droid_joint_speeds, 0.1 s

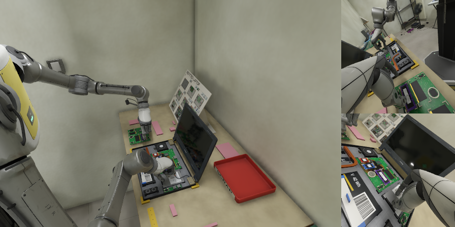R joints 10 33 -52 110 -6 -61 55, 518 -148 878, 9 2 -100, 98 18 9, 5, tips 16 35 134, 17 66 136, 7 47 80, -11 43 71. L joints 37 40 -47 87 90 -75 -66, 557 182 900, -9 2 -100, 23 97 0, 41, tips 12 -11 133, 17 -90 135, 7 -47 80, -11 -43 71. Torso joints 908. Base. Camera 248 -741 1602, 40 76 -52, 86 -50 -6

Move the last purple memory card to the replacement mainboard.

[0.00, 0.00, 0.00, 0.00, 0.00, 0.00, 0.00, 0.90, 0.000, 0.000, 0.000, 0.000, 0.000, 0.000, 0.000, 0.000, 0.000, 0.000, 0.000, 0.000, 0.05, -0.05, -0.02, 0.24, -0.13, 0.05, 0.28, 0.64, 0.000, 0.000, 0.000, 0.010, 0.020, 0.000, 0.000, 0.000, 0.000, 0.000, 0.000, 0.000, 0.000, 0.000, 0.000, 0.00]
